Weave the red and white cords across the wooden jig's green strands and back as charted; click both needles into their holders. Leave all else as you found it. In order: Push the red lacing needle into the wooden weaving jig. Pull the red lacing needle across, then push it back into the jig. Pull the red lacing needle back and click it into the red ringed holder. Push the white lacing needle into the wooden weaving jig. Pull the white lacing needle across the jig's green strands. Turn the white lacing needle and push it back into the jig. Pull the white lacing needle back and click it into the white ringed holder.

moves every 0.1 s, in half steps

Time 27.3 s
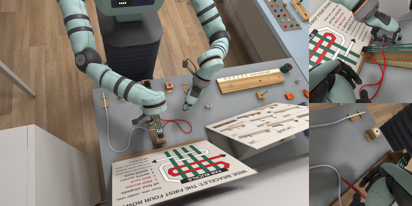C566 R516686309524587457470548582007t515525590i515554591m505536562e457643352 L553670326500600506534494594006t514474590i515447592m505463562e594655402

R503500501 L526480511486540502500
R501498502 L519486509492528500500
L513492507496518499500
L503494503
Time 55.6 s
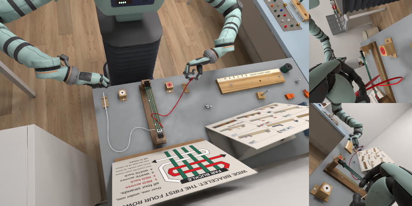C566 R468665337534594499594466498006t514526591i515553592m505537562e373629378 L557670353483548414598502481000t515468590i516457592m505462553e617652449

R499498503 L410546532450480509500
L413544531452480509500
L438536523466486506500
L466528513482494502500e447544531
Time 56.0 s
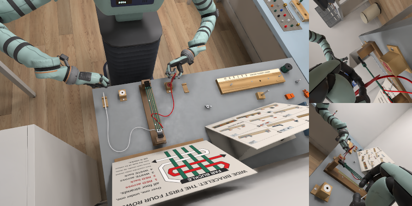C566 R468665337534594499594466498006t514526591i515553592m505537562e373629378 L541678358492520402600503493000t515468590i516457592m505462553e598675463

L487520506492498500500
L499510503
hold
L501500502
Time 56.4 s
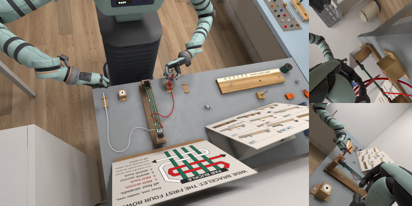C566 R468665337534594499594466498006t514526591i515553592m505537562e373629378 L541680358493518402600503493000t515468590i516457592m505462553e595677465

hold
hold
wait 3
L500498500
hold
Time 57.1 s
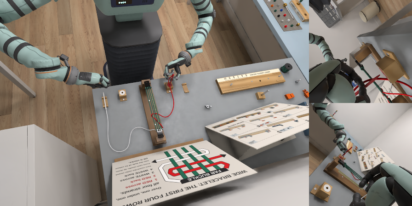C566 R468665337534594499594466498006t514526591i515553592m505537562e373629378 L541681358493518402600503493000t515468590i516457592m505462553e595677465

hold
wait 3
R499508503503492510500 L499506503496500501500
R499520503506484519500 L499516503492500502500
R500534500509478529500 L501524502
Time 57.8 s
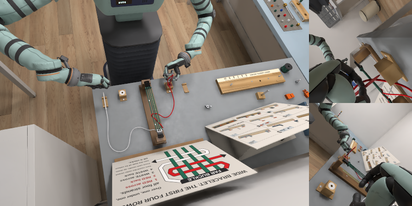C566 R468668337528596503596472503006t514526591i515553592m505537562e375629375 L540683358493516402600503493000t515468590i516457592m505462553e595677466

R498544501514472538500 L501526502
R498550501514470540500 L501524502498500501500
R499550503511474534500 L501520502
R499554503507486521500 L501514502
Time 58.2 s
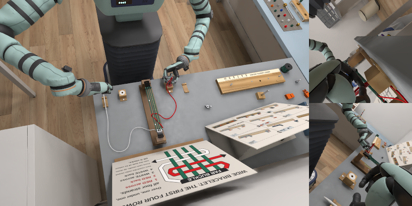C566 R466679337499599516597497522006t514526591i515553592m505537562e385632364 L540688358493514401600504493000t515468590i516457592m505462553e592679467

R497554503 L499508503
R497552503 L499506503
R499544503
R501530502
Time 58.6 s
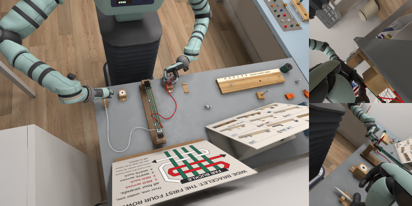C566 R466691338496598517597500524006t514526591i515553592m505537562e388638364 L541689358493514401600504493000t514468590i516457592m505462553e591679467

R500518500
hold
hold
hold
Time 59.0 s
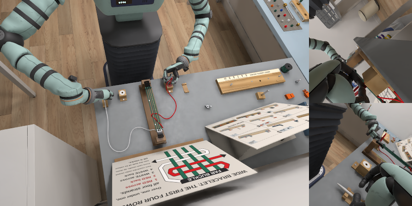C566 R466693337496598517597500524006t514526591i515553592m505537562e388639364 L541689358493514401600504493000t513468590i516457592m505462553e591679467

hold
hold
R499496498
hold
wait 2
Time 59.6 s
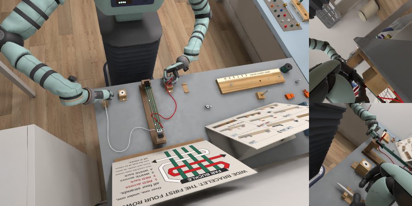C566 R466693337496598517597500524006t514526591i515553592m505537562e388639364 L541689358493514401600504493000t513468590i516457592m505462553e591679467

R501508502 Lt502494497i501506496
R501518502 Lt500500499i500501500
R501520502 Lt500501500i500499500
R501516502 L499500503t501502500i500498500
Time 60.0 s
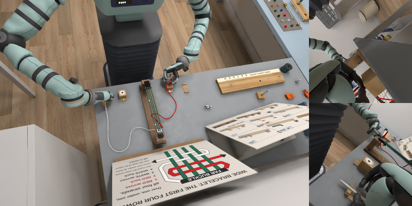C566 R466697337496598517597500524006t514526591i515553592m505537562e389641365 L541690358493514401600504493000t513469590i516456592m505462553e591680467

R501512502 L500490508t501502500i500497500
R499506503 L501476516503500501500t501503500i500497500
L510456518516506497500t500506500i499491500m500501503
R501498502 L517438516531512492500t501504500m500500505
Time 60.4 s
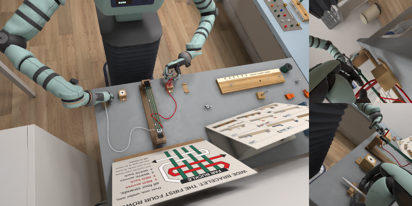C566 R465699337496598517597500524006t514526591i515553592m505537562e389642365 L542683361490523403599503490004t514473590i516450592m505463554e598674467

L525426507547514490500i499495499m500500505
L529420499559516488500m500500505
L529422497557516489500m500500504
L525432499549514489500m500501504
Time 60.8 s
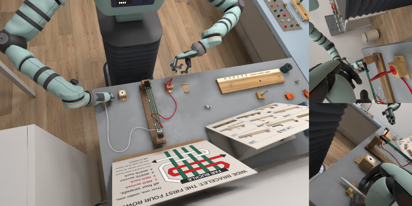C566 R466699337496598517597500524006t514526591i515553592m505537562e389642365 L548669361484560421598500480007t515475590i515447591m505463560e618650450

L516450499536510493500
L508468500522506495500
L503484503510504499500
hold
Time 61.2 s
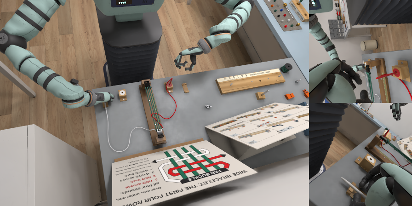C566 R466699337496598517597500524006t514526591i515553592m505537562e389642365 L550664361483571432597500476007t515475590i515447591m505464562e622639442

L500498500500500500500
hold
hold
L499496503
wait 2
L499496503
hold
